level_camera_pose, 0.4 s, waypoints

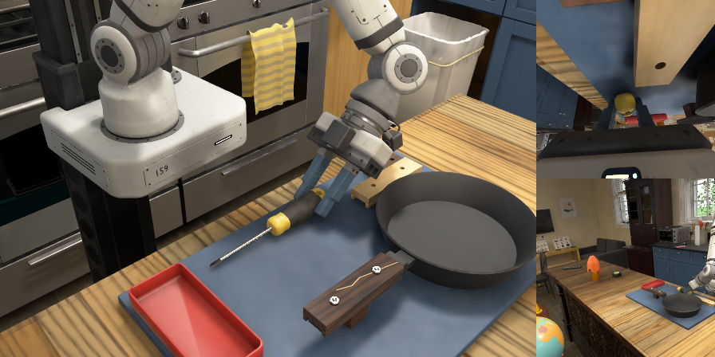R 66 474 610, -54 71 -46, 65 0 -76, 33. Camera 508, 0 58 81, 100 0 0
R516618403446571454565500424033

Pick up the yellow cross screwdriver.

R517612402448572455565499424000
